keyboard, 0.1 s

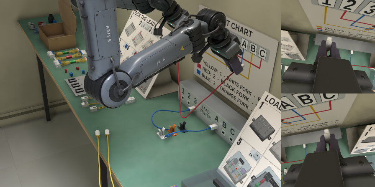R 303 532 1074, 50 83 25, 45 0 -89, 14. L 181 533 1316, 50 83 25, 44 0 -90, 14. Base. Camera 829, 0 50 86, 100 0 0

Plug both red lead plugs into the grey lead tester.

R> d2 f1 w1 x14 L> d2 f1 w1 x14
